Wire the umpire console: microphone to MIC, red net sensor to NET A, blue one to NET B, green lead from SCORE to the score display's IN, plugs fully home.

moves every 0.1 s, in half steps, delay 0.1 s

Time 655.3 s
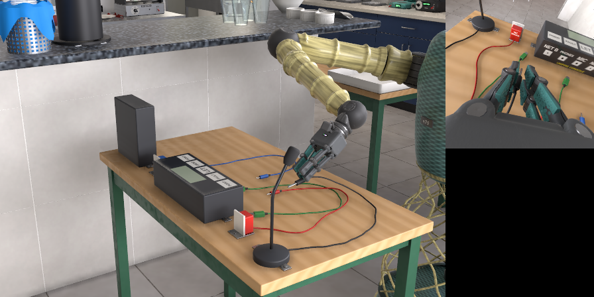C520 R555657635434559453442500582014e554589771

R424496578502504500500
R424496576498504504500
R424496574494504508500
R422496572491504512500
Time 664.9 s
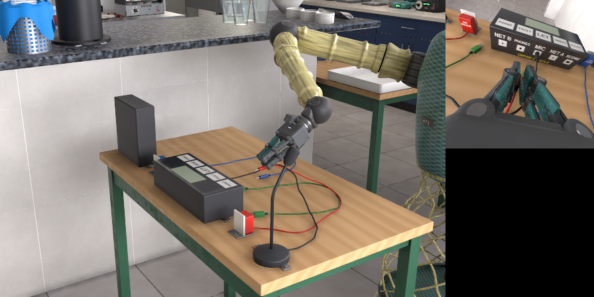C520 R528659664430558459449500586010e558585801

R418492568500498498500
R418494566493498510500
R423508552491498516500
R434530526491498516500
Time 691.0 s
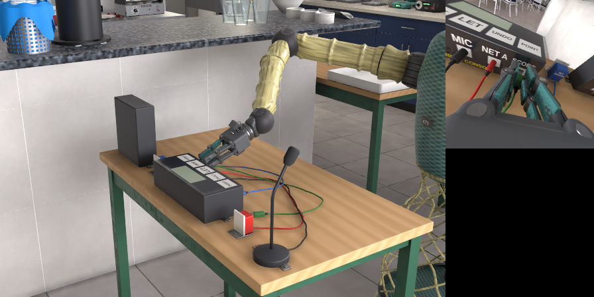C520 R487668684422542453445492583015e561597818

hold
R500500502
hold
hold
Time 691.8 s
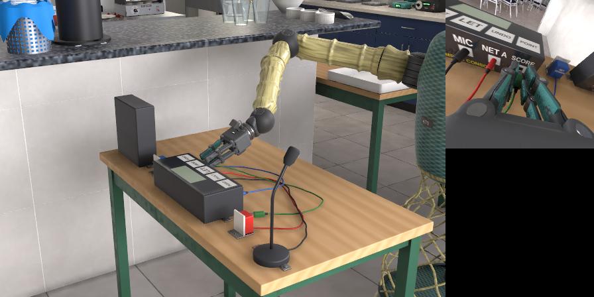C520 R487668685423542451445497584015e562598820

R489500489498500500500
R487500489
R490498493
R494500494
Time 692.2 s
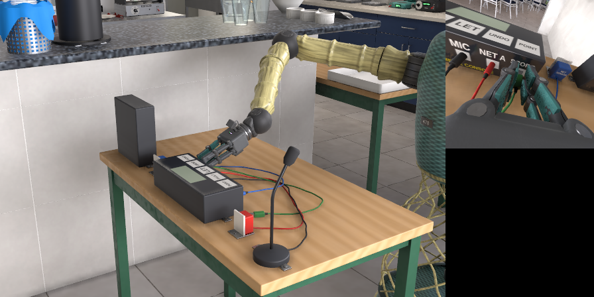C520 R485668683424542451446499584015e561599819

hold
hold
R492500492
R487500489
R485500487
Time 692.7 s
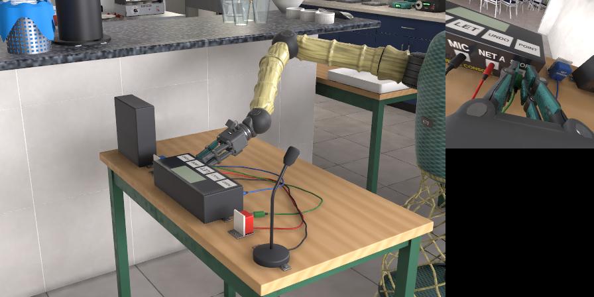C520 R484668683424542451445499584015e561598818

R483500485
R483500487
hold
R490502491
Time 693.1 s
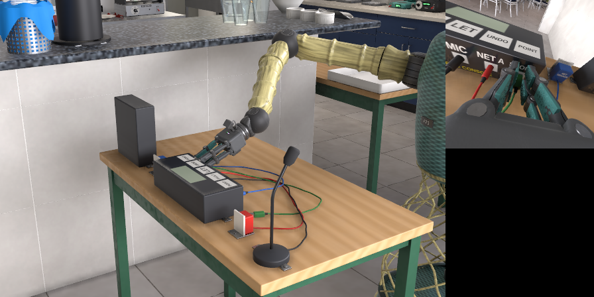C520 R483668682424543451446499584015e560598816

hold
R492502492
R496502494
R500502498
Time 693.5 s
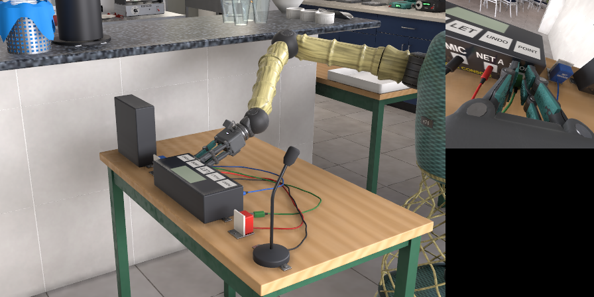C520 R483668682424543451446499584015e560598816

R502500498
hold
R500500498
hold
R500500498498500500531
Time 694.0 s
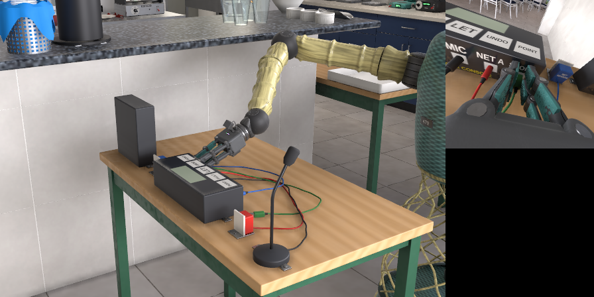C520 R483668682424542451445499584015e560599817

hold
hold
hold
hold
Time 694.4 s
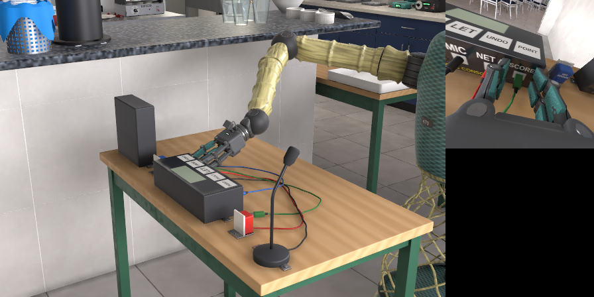C520 R483668682424542450446500584046e561599817

hold
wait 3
R510478505
R520454505
R536436498502502496500
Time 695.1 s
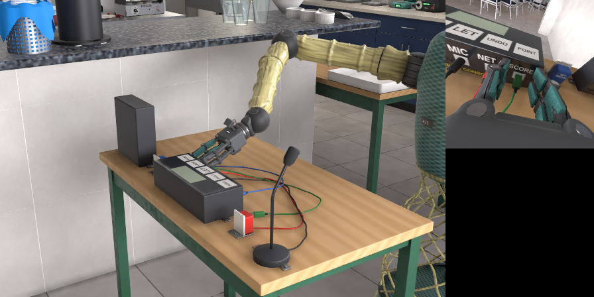C520 R485664683424541450445500584046e562596819

R549436485506504492500
R559458455509508486500
R562484433509512482500
R563500421509514482500
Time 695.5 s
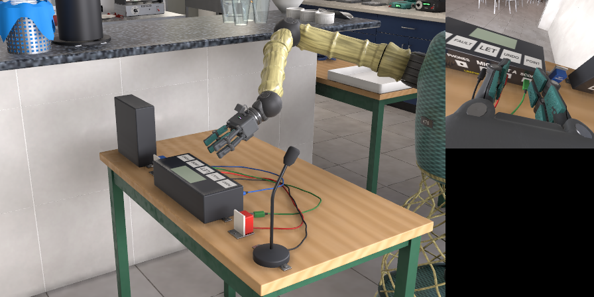C520 R496655675425550457450500587046e561584811

R563504419509514482500
R563502417509514486500
R563500417507514490500
R563502417504514492500
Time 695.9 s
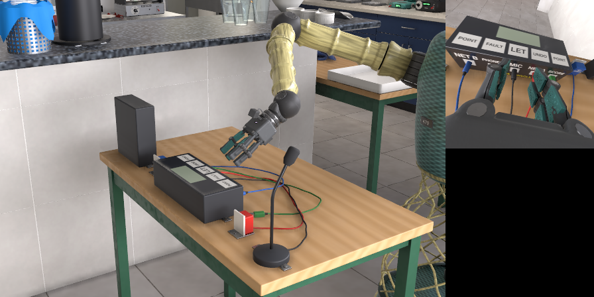C520 R510655657427560467459500591046e558577789

R563502417502514496500
R563502417500512500500
R563502417500512504500
R561502419498514506500
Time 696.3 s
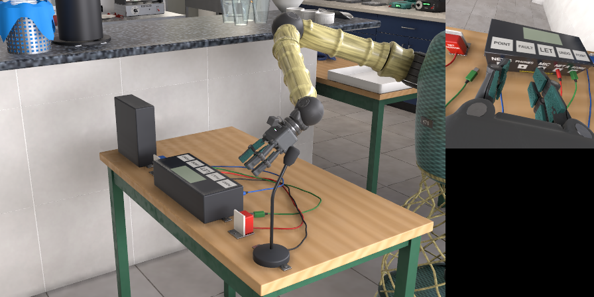C520 R523656640424560475468500595046e557576766

R563502419498514508500
R562502421497514512500
R558504421497512514500
R542518426497512516500
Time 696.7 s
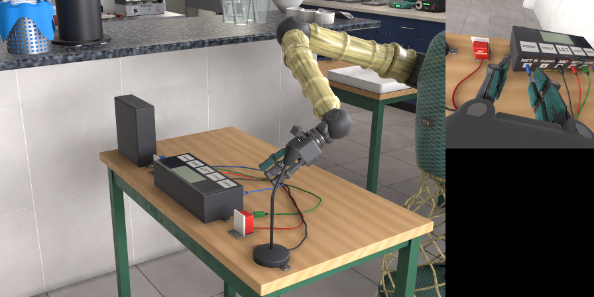C520 R537656622418554482478500598046e560577741

R524534437497510520500
R498542462497506518500
R481538489497502514500
R482522503
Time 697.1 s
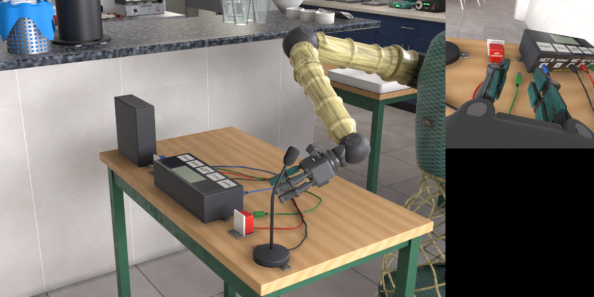C520 R537664613411543486484500599046e563584726

R494508504
hold
hold
R500500500
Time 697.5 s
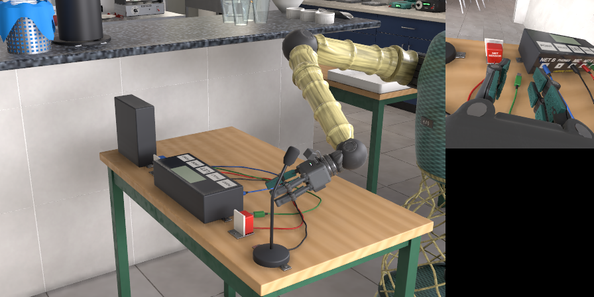C520 R537665614411542485483500599046e563584726

R500500502
R500500502
hold
hold
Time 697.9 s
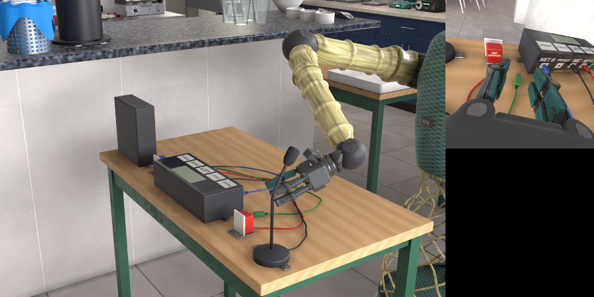C520 R536665614411542485483500599046e563584726

hold
R484516501500500500489
R470532502500502500500
R466538502
R472536498
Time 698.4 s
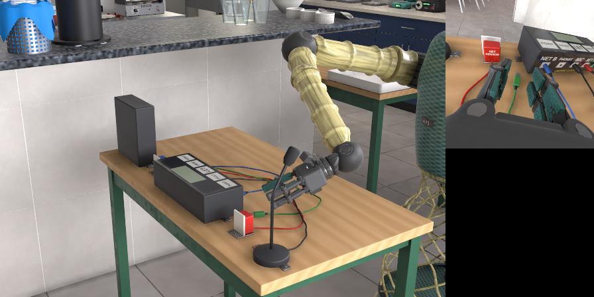C520 R532670614411542486484500599035e562588726

R482532499
R488526499
R494516500
hold
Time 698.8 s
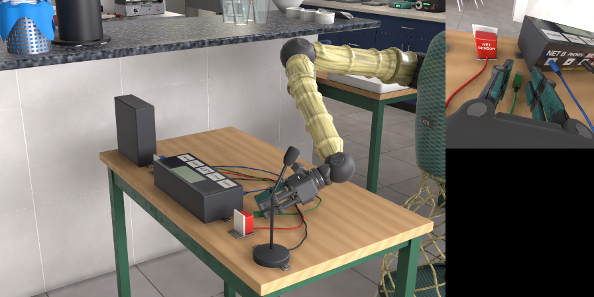C520 R528676614410542486484500599035e561592726

hold
R500502500500500500490
R500502500500500500490
R500502500500500500470
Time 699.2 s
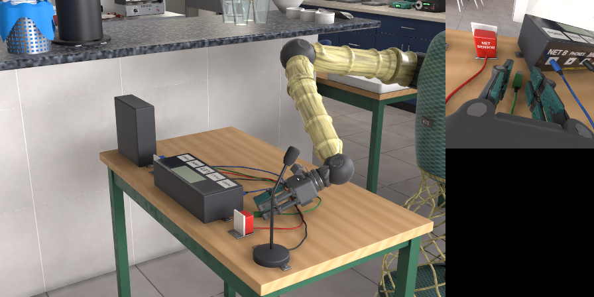C520 R528676614410542486484500599025e561592726

hold
hold
hold
hold
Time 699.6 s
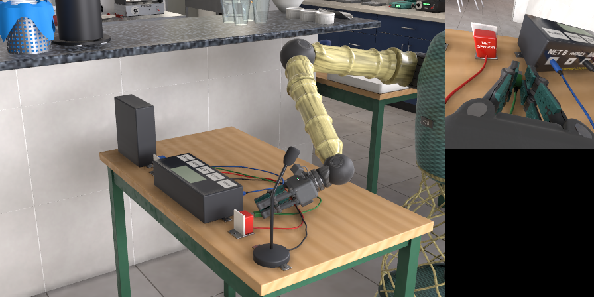C520 R528676614410542486484500599015e561592726

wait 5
R500488502
R496464506
R493438518500500498500
R490420533
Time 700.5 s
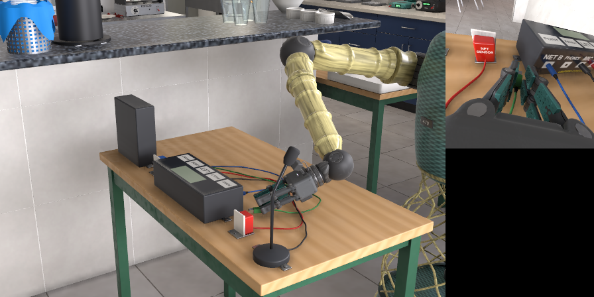C520 R527669616411542486484500599015e561588729

R485428555500498494500
R482454577500494492500e489450596
R479478593503492490500
R478490601503494488500
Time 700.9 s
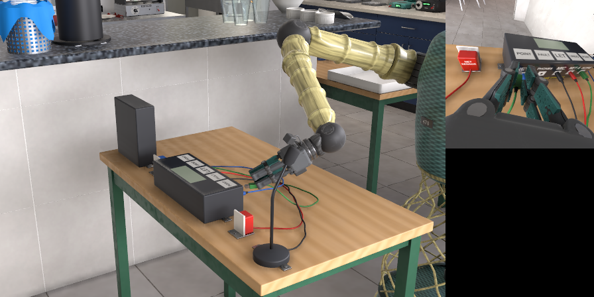C520 R524658631413547483480500598015e559577748

R476496603503494486500
R474498603503494486500
R468498598503494488500
R459498596505494488500
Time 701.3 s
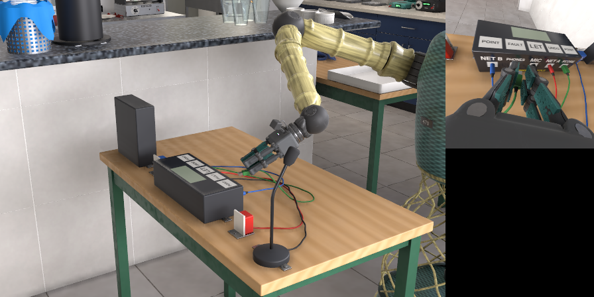C520 R518658653419555480476500597015e558574774

R451500591505492488500
R445498589503492490500
R443498587500492494500
R441498585500494496500
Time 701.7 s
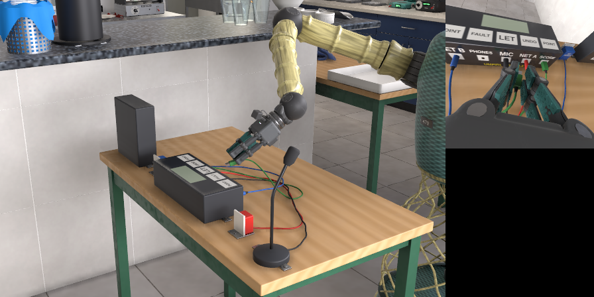C520 R506657673424561476470500595015e560574797

R441500585500494498500
R443498585500492500500
R441498585500492500500
R441498585500494500500
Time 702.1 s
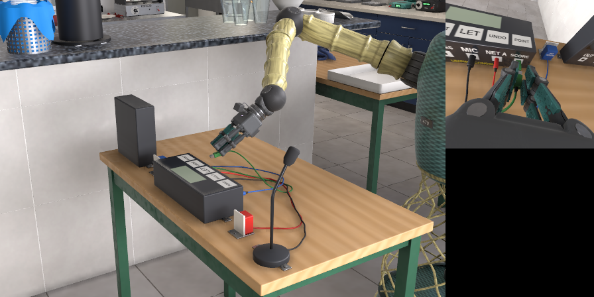C520 R493657692426562472465500594015e565576815

R441500583500494502500
R443498583500492502500
R441496585500492502500
R443498585500492502500
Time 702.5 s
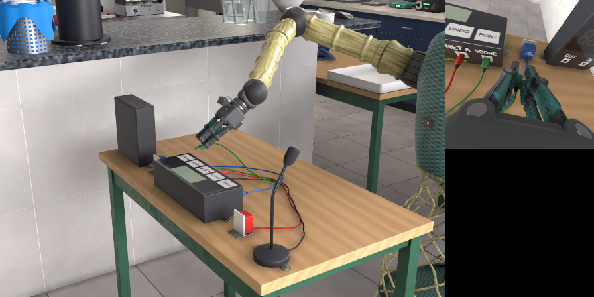C520 R480657710427561468460500592015e571578830

R443500585498494504500
R441498585498494506500
R441496585496492508500
R441498585496494508500
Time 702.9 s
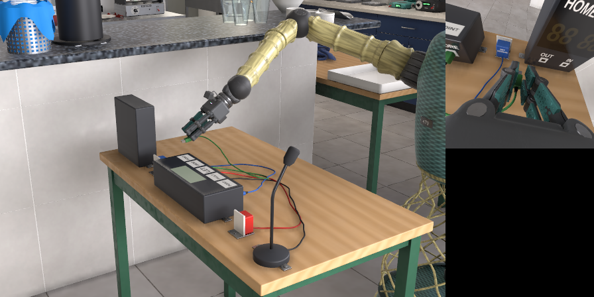C520 R467657729427558463455500589015e577581841

R441498585496494508500
R441498583498492508500
R443500585498494508500
R441502583496494508500
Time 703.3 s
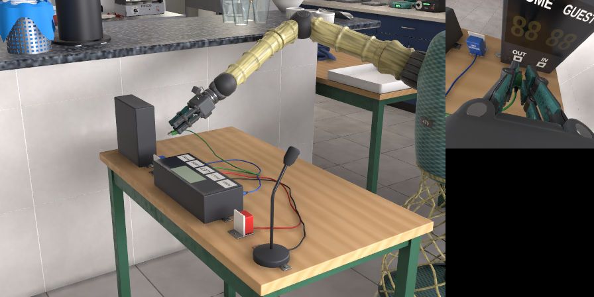C520 R455657747426553458450500587015e581583847

R442512565495494510500
R446532535495496512500
R456546508495500512500
R466546496495500510500
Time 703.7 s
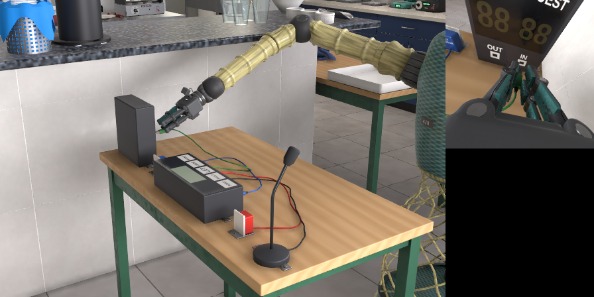C520 R444662756425547453447500585015e580587847

R480532493496500508500
R494514494
hold
R500496496
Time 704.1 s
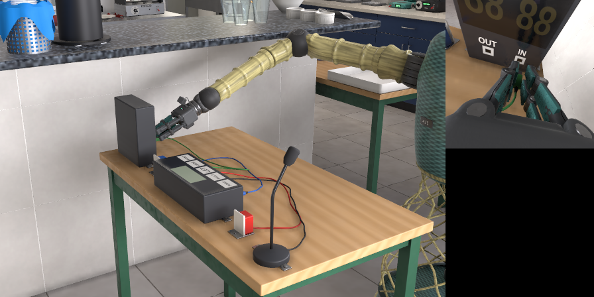C520 R440668755423542452447500585015e577602848

hold
hold
hold
hold
R502500498
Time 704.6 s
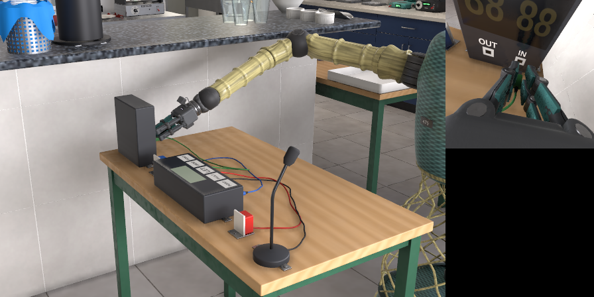C520 R440668755423542452447500585015e577602848

hold
R494500494
R481500485500498500500
R477500481500496500500
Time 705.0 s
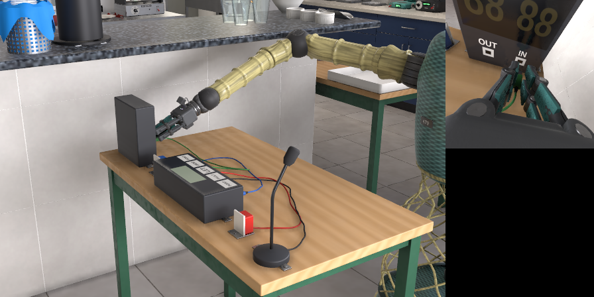C520 R438668754423542452447500585015e576602846

R481498485
R484498491
R485496489
R485498487
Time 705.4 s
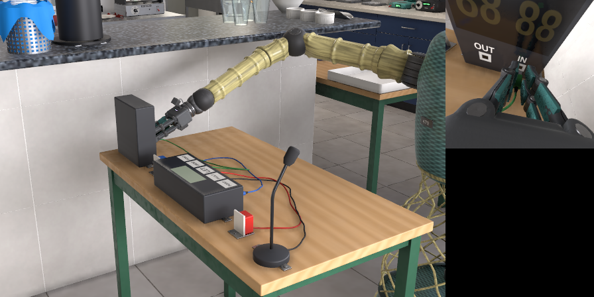C520 R434668751424542451446500584015e572600841

R485498485
R489498489
hold
hold
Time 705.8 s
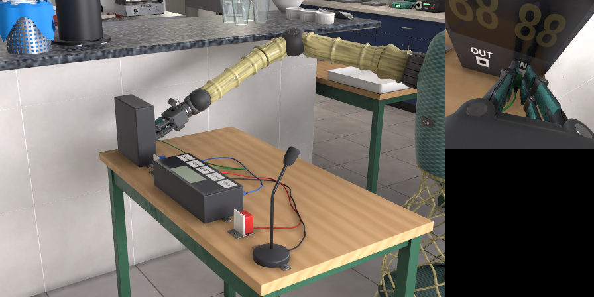C520 R432668749424542451446500584015e571599838

hold
R494500496
R488500491
R485500489
R485500489
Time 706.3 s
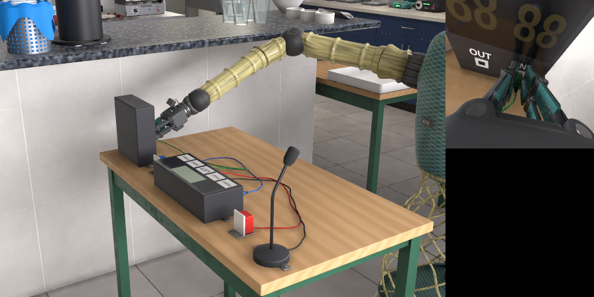C520 R431668749424542451446500584015e570598836

R485500489
hold
R492500496500500502500
hold
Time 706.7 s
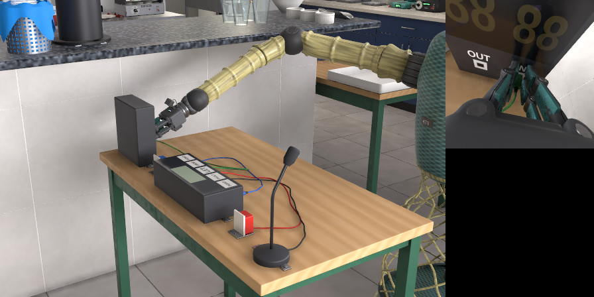C520 R430668748424543451446500584015e569597834

hold
R496500496
R500500498
hold
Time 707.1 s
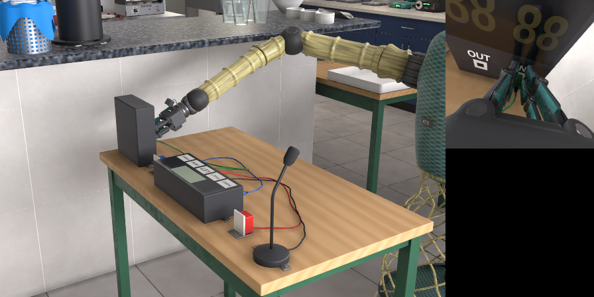C520 R430668748424543451446499584015e569598835

R500500498
R500500500
hold
R500500500500500500531
hold
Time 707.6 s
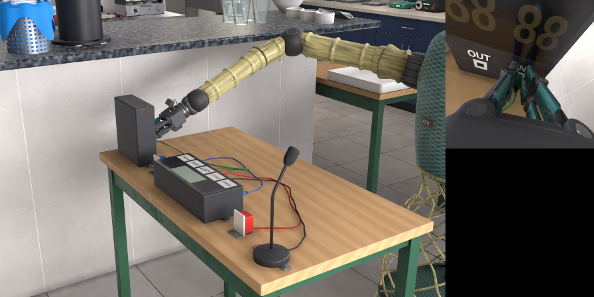C520 R430668748424542451446500584016e569598835

R500498500
hold
hold
hold
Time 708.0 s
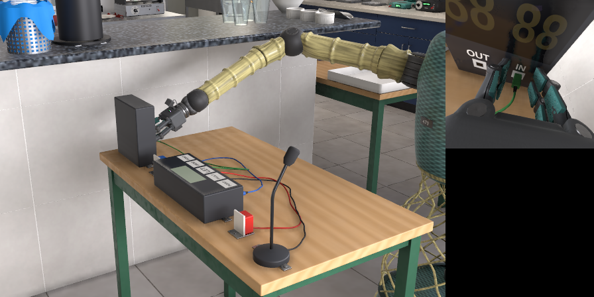C520 R430668748424542451446500584046e569598835

hold
R502498498
hold
R500500496
hold
R502494498500500500534
R508474502
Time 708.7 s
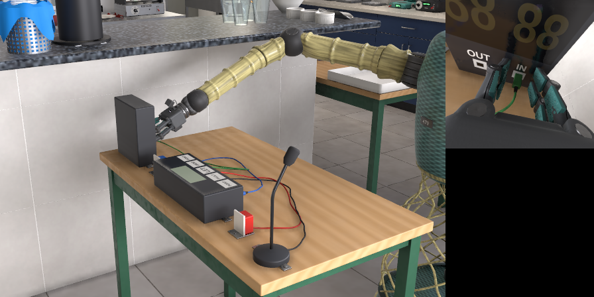C520 R430668748424542451446500584046e569598835

R516450509
R531430518
R547420525
R560426533
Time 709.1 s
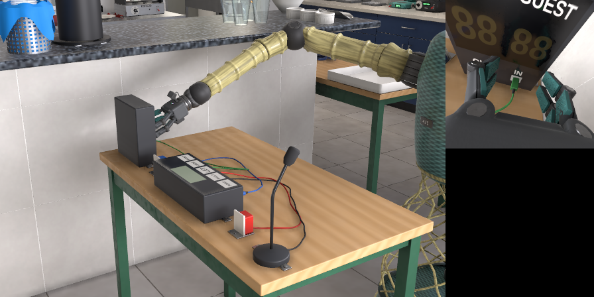C520 R434657751423542451446499584080e575587841

R566440540
R558454535
R545466525
R525482511
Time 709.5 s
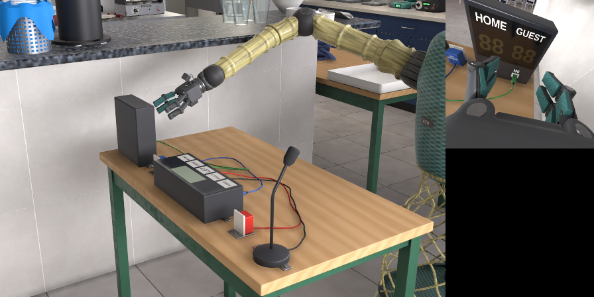C520 R447644759423542451446500584080e586578851

hold
R500500500
hold
hold
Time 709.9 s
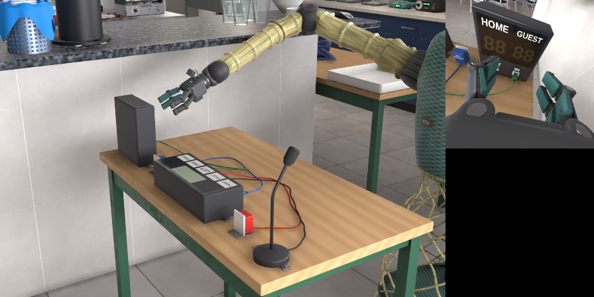C520 R449643760424542451446500584080e587577852

hold
hold
R500500496
hold
hold
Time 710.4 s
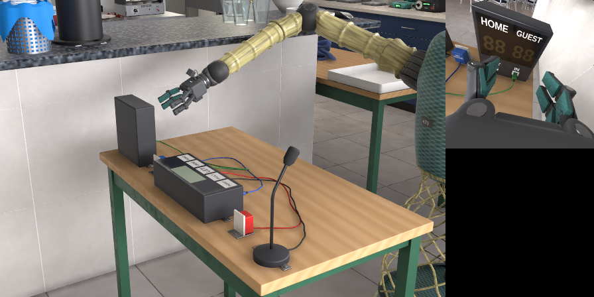C520 R449643760424542451446500584080e587576851

hold
hold
hold
hold
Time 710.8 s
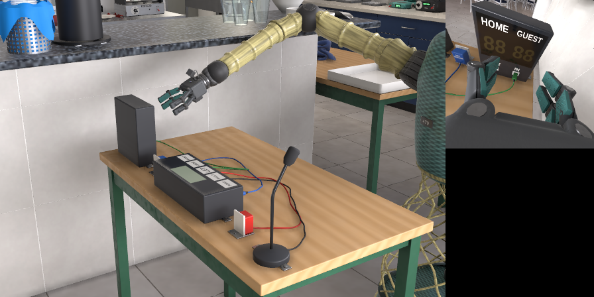C520 R449643760424542451446500584080e587577851

hold
hold
hold
hold
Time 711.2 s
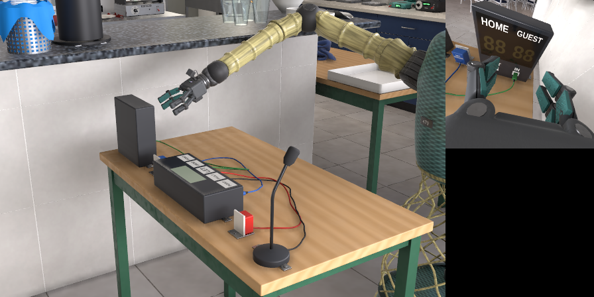C520 R449643760424542451446500584080e587577851

done
